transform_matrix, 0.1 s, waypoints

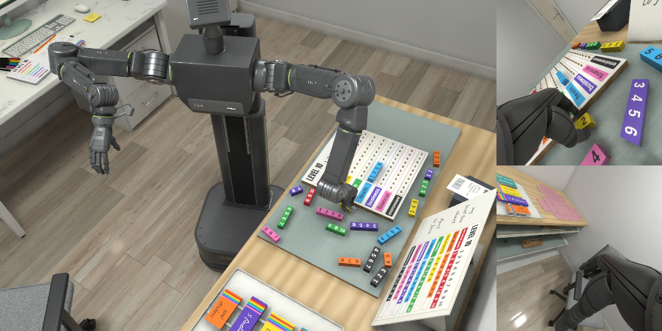R 421 -259 1083, 0 0 -100, 100 0 0, 81, tips 13 -10 103, 18 89 104, 3 90 105, -11 90 102, -24 88 86. L 317 478 855, 1 0 -100, 88 -48 0, 7, tips 12 -25 104, 13 -54 105, 6 -36 57, -8 -31 52, -18 -33 46. Base. Camera 1250 436 2099, -64 -19 -75, -21 97 -8
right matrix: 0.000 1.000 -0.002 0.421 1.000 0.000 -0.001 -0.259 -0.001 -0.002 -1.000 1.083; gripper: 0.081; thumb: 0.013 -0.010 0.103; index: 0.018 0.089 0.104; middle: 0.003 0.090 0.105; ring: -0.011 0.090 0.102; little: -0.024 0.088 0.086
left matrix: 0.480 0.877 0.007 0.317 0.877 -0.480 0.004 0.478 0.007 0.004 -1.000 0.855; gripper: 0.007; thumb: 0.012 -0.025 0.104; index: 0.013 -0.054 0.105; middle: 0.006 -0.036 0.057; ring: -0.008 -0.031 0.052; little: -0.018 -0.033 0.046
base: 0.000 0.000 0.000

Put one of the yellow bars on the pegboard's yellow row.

right matrix: 0.000 1.000 -0.001 0.420 1.000 0.000 -0.001 -0.259 -0.001 -0.001 -1.000 1.083
left matrix: 0.376 0.927 0.004 0.304 0.927 -0.376 0.000 0.479 0.001 0.004 -1.000 0.893; gripper: 0.000; thumb: 0.013 -0.033 0.102; index: 0.014 -0.046 0.103; ring: -0.009 -0.032 0.052; little: -0.017 -0.033 0.047
base: 0.000 0.000 -0.001
